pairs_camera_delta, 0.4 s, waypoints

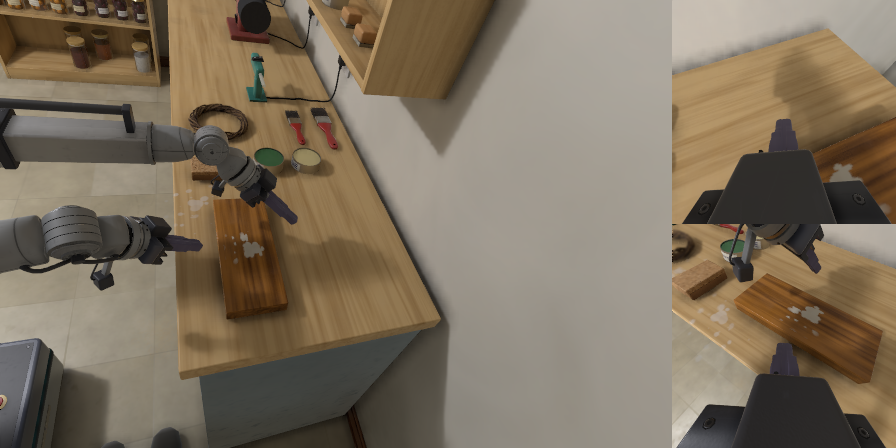R -282 42 717, 33 12 93, 71 62 -33, 0. L -102 -14 824, 56 56 61, -1 74 -68, 0. Camera 676, 23 -65 -72

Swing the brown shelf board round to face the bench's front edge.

R: position x=+1 y=+8 z=+10 rotation rx=-3.3 ry=-2.8 rz=+1.5 | L: position x=-6 y=+8 z=+7 rotation rx=+0.3 ry=-3.0 rz=+2.8 grip=+1
